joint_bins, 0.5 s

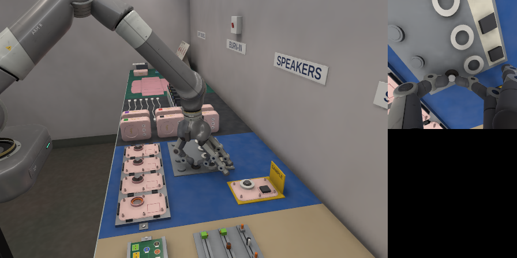R joints -38 45 -34 103 22 48 6, 607 104 823, 3 -2 -100, 83 -56 4, 11, tips 0 -20 157, 30 113 166, 0 15 160, -30 114 166. Torso joints 730. Base. Camera 419 -644 1307, 22 89 -41, 97 -25 -2

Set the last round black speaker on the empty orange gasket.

125 96 118 178 131 108 112 0 128 128 128 128 127 129 128 128 128 128 126 129 128 128 128 128
